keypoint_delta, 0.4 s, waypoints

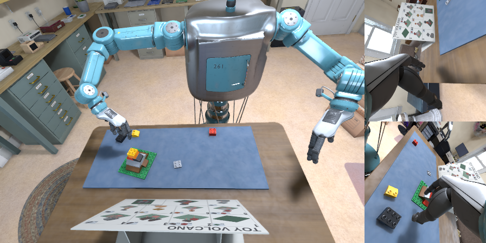R -320 589 484, -6 99 -15, 92 0 -40, 44, tips 15 5 125, 15 84 125, 6 43 74. L 420 529 328, 20 94 -28, 81 0 58, 96, tips 15 12 123, 21 -106 124, 4 -106 125. Base. Camera 685, -6 73 68, 100 9 0

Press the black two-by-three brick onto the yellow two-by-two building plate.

R474529557495495477482496481t500504500i500495500m500500500 L500500500 B500500500
